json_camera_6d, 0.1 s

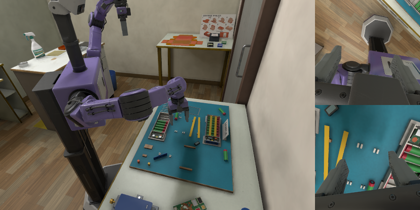R 117 85 930, 13 84 52, -98 20 -9, 74. L -185 -418 974, 5 81 59, 19 57 -80, 94. Base. Camera 723, -5 -81 -59
{"right": {"position": [0.117, 0.085, 0.930], "rotation": [0.181, 0.501, -0.847, -0.975, 0.201, -0.090], "gripper": 0.074}, "left": {"position": [-0.185, -0.418, 0.974], "rotation": [0.980, -0.153, 0.124, 0.190, 0.570, -0.800], "gripper": 0.094}, "base": [0.000, 0.000, 0.000]}

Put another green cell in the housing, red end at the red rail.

{"right": {"position": [0.166, 0.109, 0.896], "rotation": [0.426, 0.380, -0.821, -0.886, 0.360, -0.292], "gripper": 0.074}, "left": {"position": [-0.186, -0.418, 0.974], "rotation": [0.980, -0.154, 0.124, 0.190, 0.570, -0.799], "gripper": 0.094}, "base": [0.000, 0.000, 0.000]}
